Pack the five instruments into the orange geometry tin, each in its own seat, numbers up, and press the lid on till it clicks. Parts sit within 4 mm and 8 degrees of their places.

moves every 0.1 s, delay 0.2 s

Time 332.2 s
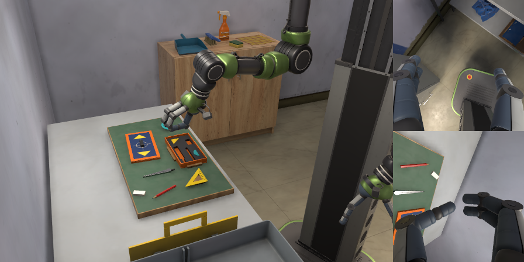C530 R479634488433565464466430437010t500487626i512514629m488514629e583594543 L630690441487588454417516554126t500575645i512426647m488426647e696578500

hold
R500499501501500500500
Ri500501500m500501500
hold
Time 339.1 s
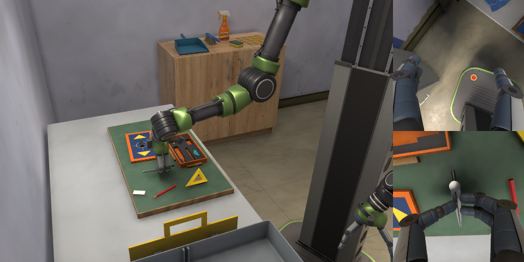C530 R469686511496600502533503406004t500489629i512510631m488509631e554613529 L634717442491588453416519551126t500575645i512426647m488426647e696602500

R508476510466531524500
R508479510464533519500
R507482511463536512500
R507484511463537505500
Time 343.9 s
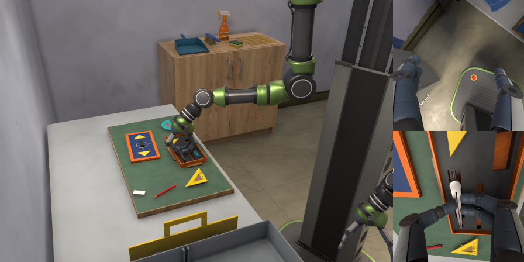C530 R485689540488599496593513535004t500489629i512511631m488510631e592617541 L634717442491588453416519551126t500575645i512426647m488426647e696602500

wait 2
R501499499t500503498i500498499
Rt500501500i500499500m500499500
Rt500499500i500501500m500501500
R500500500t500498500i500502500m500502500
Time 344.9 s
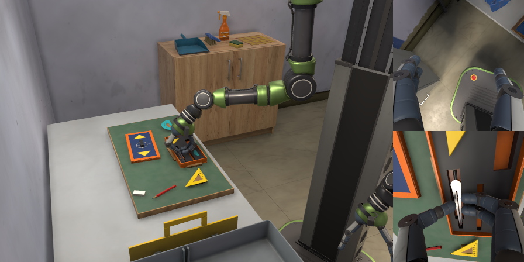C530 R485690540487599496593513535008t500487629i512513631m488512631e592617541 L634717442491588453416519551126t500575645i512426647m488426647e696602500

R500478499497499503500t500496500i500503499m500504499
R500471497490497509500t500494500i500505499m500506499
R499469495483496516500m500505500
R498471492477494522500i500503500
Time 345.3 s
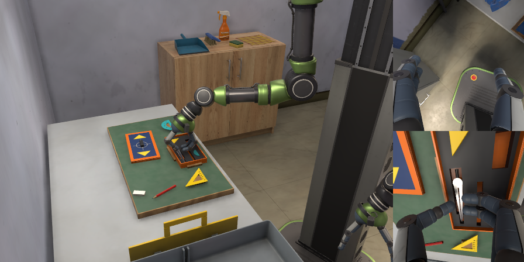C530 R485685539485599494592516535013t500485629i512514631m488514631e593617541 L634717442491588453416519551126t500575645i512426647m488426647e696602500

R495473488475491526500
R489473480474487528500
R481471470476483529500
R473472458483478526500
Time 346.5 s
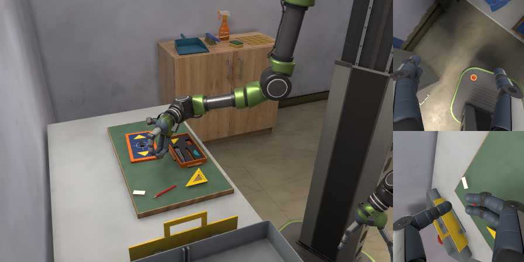C530 R462667499462564434522576561020t500481629i512518630m488518631e571617542 L634717442491588453416519551126t500575645i512426647m488426647e696602500

R483523469539486487500
R489521480539491485500
R492518486536495486500
R495519491531497487500
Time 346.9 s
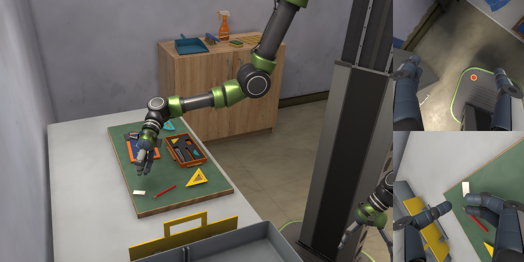C530 R454677485482589458510544589020t500481629i512518630m488518631e551613538 L634717442491588453416519551126t500575645i512426647m488426647e696602500

R497519494525498489500
R498519497517499493500
R500516499509499496500
R501510500
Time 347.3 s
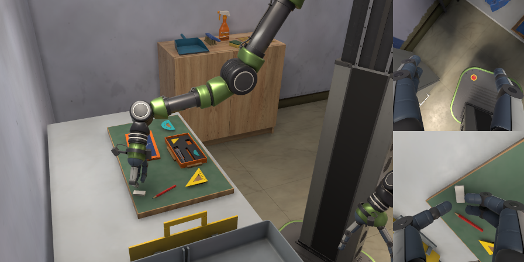C530 R453684482497600491510509599020t500481629i512518630m488518631e537606529 L634717442491588453416519551126t500575645i512426647m488426647e696602500

R501504500
hold
hold
hold
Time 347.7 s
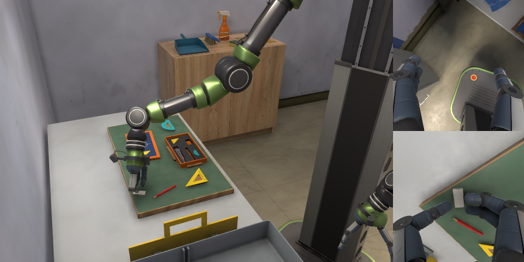C530 R453688482500600496509504600020t500481629i512518630m488518631e532603526 L634717442491588453416519551126t500575645i512426647m488426647e696602500

hold
hold
R502498500
hold
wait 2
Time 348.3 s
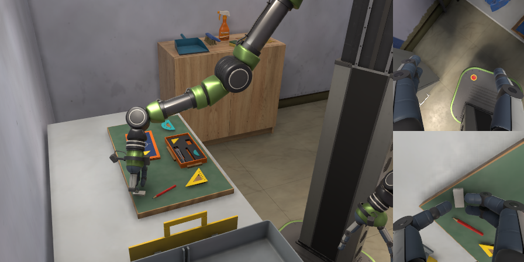C530 R453688482500600496509504599020t500481629i512518630m488518631e532603526 L634717442491588453416519551126t500575645i512426647m488426647e696602500

R502505501
R503509501
R503511501
R502509501
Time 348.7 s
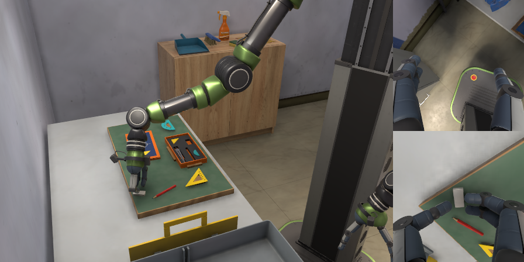C530 R453689482500600496509504600020t500481629i512518630m488518631e532603526 L634717442491588453416519551126t500575645i512426647m488426647e696602500

R501506500
hold
hold
Rt500504500i500496500m500496500
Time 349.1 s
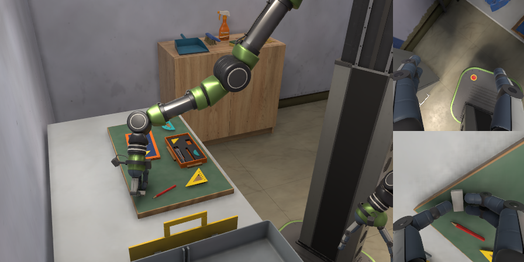C530 R453692482500600496509504600020t500481629i512518630m488518631e531602526 L634717442491588453416519551126t500575645i512426647m488426647e696602500

Rt500505500i500495500m500495500
Rt500505500m500495500
Rt500505500i500495500m500495500
Rt500501500i500499500m500499500
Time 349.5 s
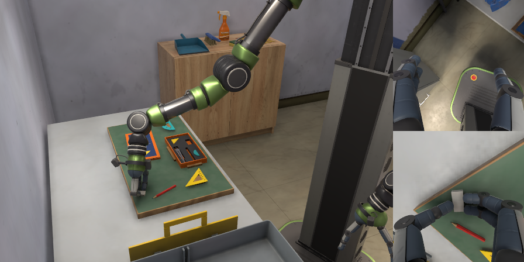C530 R453692482500600496509504600013t500484629i512515630m488515631e530602526 L634717442491588453416519551126t500575645i512426647m488426647e696602500

Rt500502498i500499499m500498498
Rt500502498i500498498m500498498
hold
Rt500503499m500497499
hold
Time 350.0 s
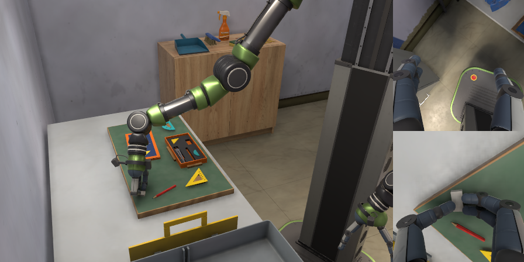C530 R453692482500600496509504599010t500487629i512513630m488513630e530602526 L634717442491588453416519551126t500575645i512426647m488426647e696602500

hold
R501487501
R501476502499501502500
R504466507492503509500
R509464512483504518500
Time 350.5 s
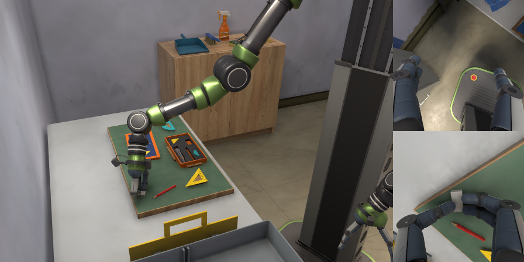C530 R453691482500600496509504599010t500487629i512513630m488513631e531602526 L634717442491588453416519551126t500575645i512426647m488426647e696602500

R513466518474506526500
R516468524468508532500
R520470533466511533500
R524471542466515531500
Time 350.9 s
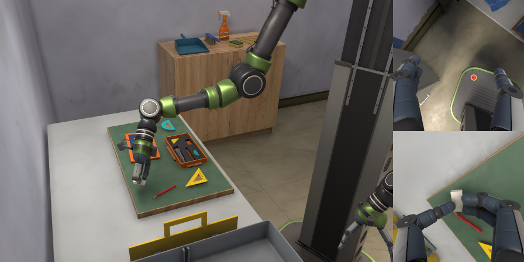C530 R455680485483597481511521597010t500487629i512513630m488513631e548612534 L634717442491588453416519551126t500575645i512426647m488426647e696602500

R528473554472519522500
R532477563479522512500
R535482568486524502500
R537488570491524496500
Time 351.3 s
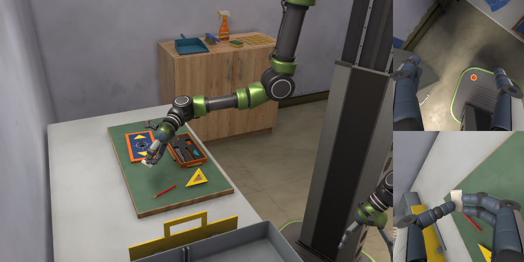C530 R462669497448571453511560580010t500487629i512513630m488513631e576618542 L634717442491588453416519551126t500575645i512426647m488426647e696602500

R537495571493525494500
R537500571494525493500
R537507570496526493500
R536512569498526491500
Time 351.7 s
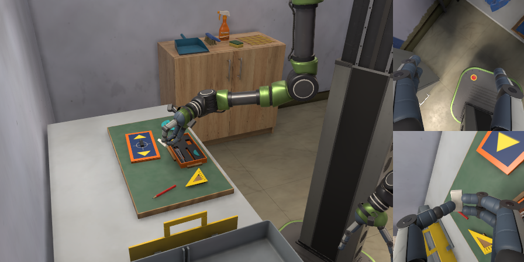C530 R473664521436566460531569565010t500487629i512513630m488513631e596616539 L634717442491588453416519551126t500575645i512426647m488426647e696602500

R533517563502525483500
R529521557506523474500
R521522545509519465500
R514521534510515461500
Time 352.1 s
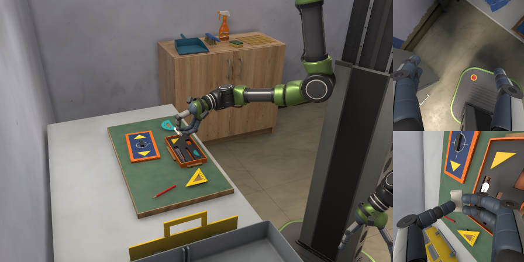C530 R486668544435572477556567550010t500487629i512513630m488513631e605614529 L634717442491588453416519551126t500575645i512426647m488426647e696602500

R507519524510511460500
R503518517510508461500
R501518511509506465500
R500517507508504469500
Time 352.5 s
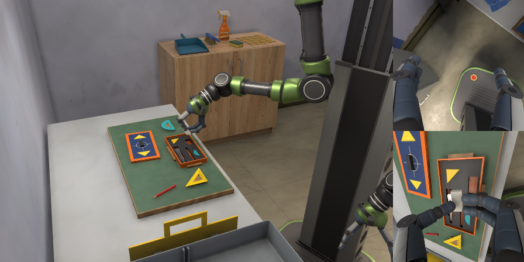C530 R492676557468595495585531542010t500487629i512513630m488513631e602615532 L634717442491588453416519551126t500575645i512426647m488426647e696602500

R500517504506503477500
R500515502504502484500
R500511501502501491500
hold
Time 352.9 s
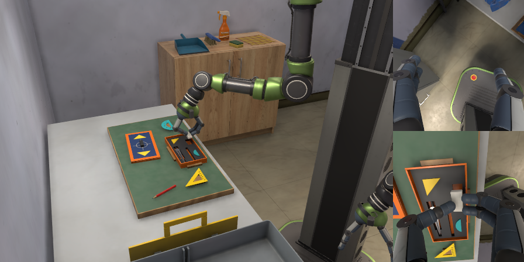C530 R493682561505600505592493539010t500487629i512513630m488513631e589617539 L634717442491588453416519551126t500575645i512426647m488426647e696602500

hold
hold
R501504500500499501500
R501508500500499502500
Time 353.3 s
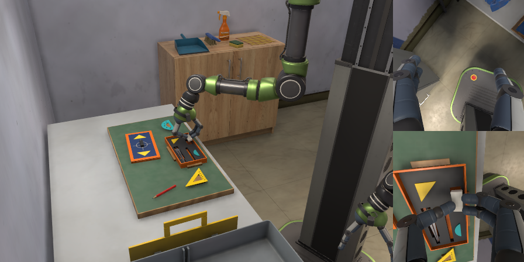C530 R493685561513599506592485537010t500487629i512513630m488513631e585618541 L634717442491588453416519551126t500575645i512426647m488426647e696602500

R501510499
R501508499t500503498i500498500
hold
hold
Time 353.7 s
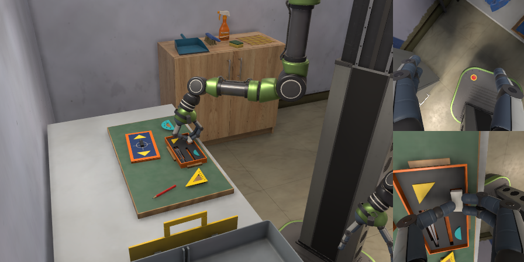C530 R493688561512599506591487538010t500487629i512513630m488513631e585618540 L634717442491588453416519551126t500575645i512426647m488426647e696602500

hold
R500500500
hold
hold
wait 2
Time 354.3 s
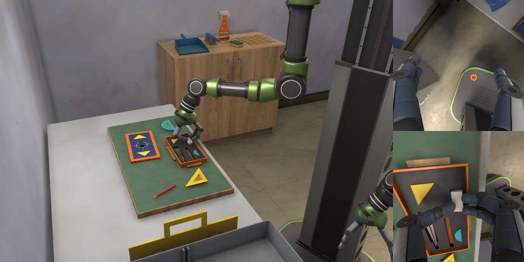C530 R493688561512599506591487538010t500487629i512513631m488513631e585618540 L634717442491588453416519551126t500575645i512426647m488426647e696602500

hold
R500500500
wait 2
Rt500502499i500499500m500498499
Rt500501500i500499500m500499500
Rt500498500i500502500m500502500
hold
Rt500498500
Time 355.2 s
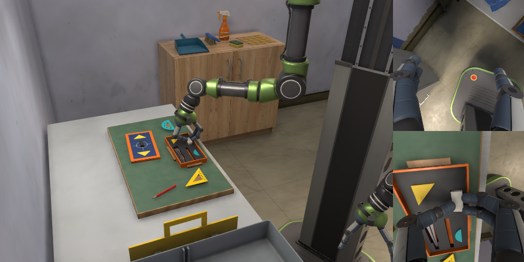C530 R493689561512599506591487538010t500487629i512513631m488513631e585618540 L634717442491588453416519551126t500575645i512426647m488426647e696602500

hold
R500494499499500502500i500501500m500501500
R501484498499499505500
R501476497497498512500i500499500m500499500
R502472494495495523500i500499500m500499500
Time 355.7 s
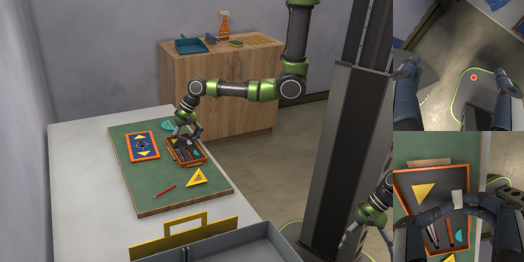C530 R493688561511599506591487538013t500485629i512515631m488515631e585618540 L634717442491588453416519551126t500575645i512426647m488426647e696602500

R502473491493493533500
R502475488492490539500
R500477484492488540500
R497478479493485540500
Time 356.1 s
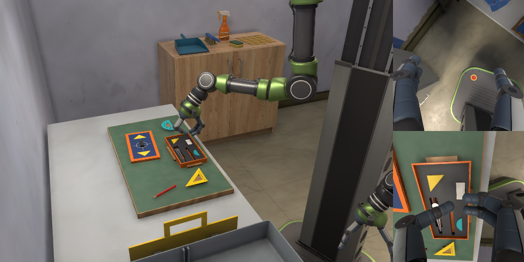C530 R493680559488599501590510543013t500485629i512515631m488514631e596616536 L634717442491588453416519551126t500575645i512426647m488426647e696602500

R493479471495480538500
R488479460499474534500t500500501
R484480450503468528500
R482482442508465521500
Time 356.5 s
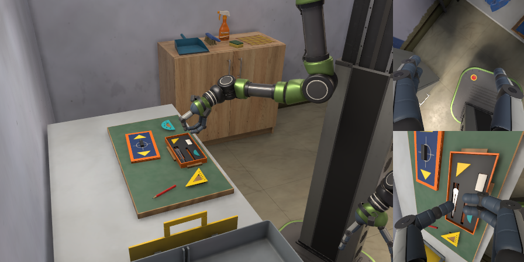C530 R492672551447584487566551555013t500485629i512514631m488514631e606613528 L634717442491588453416519551126t500575645i512426647m488426647e696602500

R481487437512463516500
R481492434515462513500
R480498433517462513500
R480503433517462514500
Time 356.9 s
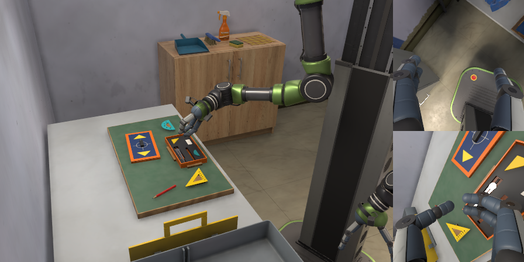C530 R485665532434568468524559577013t500484630i512514631m488514631e603615532 L634717442491588453416519551126t500575645i512426647m488426647e696602500

R480508434518463513500
R480512434519463512500
R481517438522465505500
R482521443527467496500
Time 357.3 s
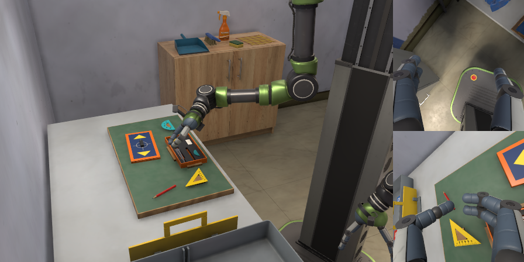C530 R479666509440566454479542588013t500485630i512514631m488514631e592617540 L634717442491588453416519551126t500575645i512426647m488426647e696602500

R484522452532472486500
R486523462534477478500
R489522472534483474500
R492521480531488474500
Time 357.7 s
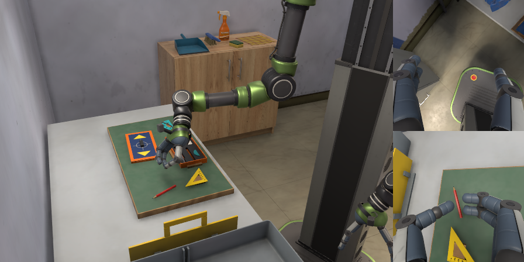C530 R473673489460580455445517581013t500485630i512514631m488514631e570617540 L634717442491588453416519551126t500575645i512426647m488426647e696602500

R495520487526492477500
R497520492519494482500
R499519495513496488500
R500518498
